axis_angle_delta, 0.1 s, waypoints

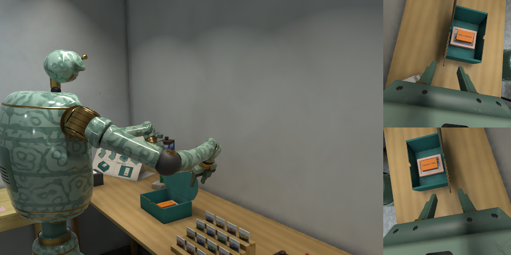R 557 -258 947, 11 52 -85, 99 -12 6, 50. L 598 94 946, -3 -53 -85, -99 12 -5, 50. Base. Camera -448 -1381 1459, 65 74 -17, 75 -66 -1

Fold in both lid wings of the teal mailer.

right position: 0.4 1.3 -2.0; rotation: -0.19 -0.86 -0.48 0.5
left position: 0.1 -1.3 -2.1; rotation: 0.19 -0.86 0.47 0.5; gripper: 5.0
base: 0.0 0.0 0.0
